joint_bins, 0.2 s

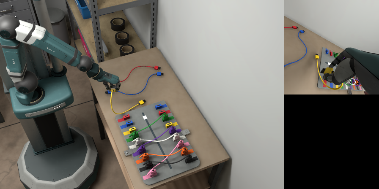R joints -67 -3 135 9 3, 215 402 175, -1 4 -100, 43 90 3, 11, tips 16 29 124, 15 64 125, 6 45 62. Torso joints 563. Base. Camera 1292 123 1434, -60 24 -76, 38 92 0

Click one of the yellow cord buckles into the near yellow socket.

129 140 129 116 99 0 128 128 128 128 128 128 128 128 128 128 128 128 128
